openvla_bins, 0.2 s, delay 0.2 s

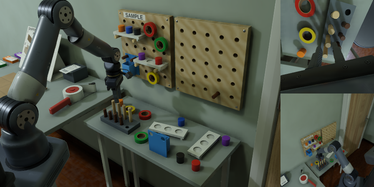R -108 24 1355, 10 87 49, -22 50 -84, 29. Camera 793, -8 -87 -48

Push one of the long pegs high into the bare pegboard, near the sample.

128 128 128 128 128 128 66
